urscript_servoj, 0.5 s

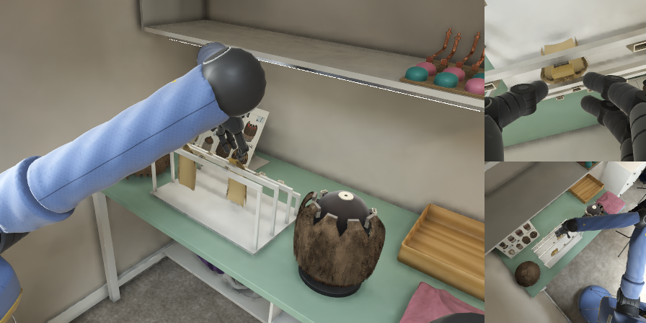R joints -11 123 11 107 -67 17 81, 680 -657 264, 26 -11 -96, 75 65 13, 39, tips 0 -32 176, 15 30 178, -15 30 178. Torso joints 508. Base. Camera -482 -799 850, 88 9 -47, 12 -99 5
servoj([-0.1921, 2.1422, 0.1917, 1.8596, -1.1675, 0.2969, 1.4092])
rq_move(189)
set_thumb([0.000, -0.032, 0.176])
set_index([0.015, 0.030, 0.178])
set_middle([-0.015, 0.030, 0.178])
set_torso([0.508])
set_base([0.000, 0.000, 0.0000])

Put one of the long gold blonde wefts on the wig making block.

servoj([-0.2130, 2.1174, 0.1826, 1.8741, -1.1445, 0.2664, 1.4181])
rq_move(192)
set_thumb([0.000, -0.030, 0.176])
set_middle([-0.015, 0.029, 0.178])
set_base([0.000, 0.000, 0.0001])
